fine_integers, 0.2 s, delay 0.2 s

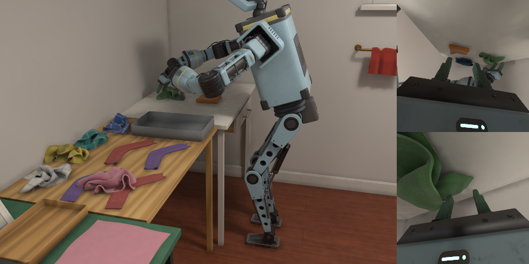R 723 -168 837, 52 -17 -84, 30 95 0, 46. L 426 150 934, -2 -81 -58, 100 -2 0, 49. Base. Camera -235 2115 1489, 28 -89 -36, -96 -29 -2
72284,-16769,83743,3916,25369,-1194,4649,42591,14994,93356,16645,16397,-8625,4948,0,0,0

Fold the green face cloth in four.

72100,-16743,82930,6258,25016,-2098,4649,42591,15005,93340,16643,16397,-8627,4948,2,-1,2
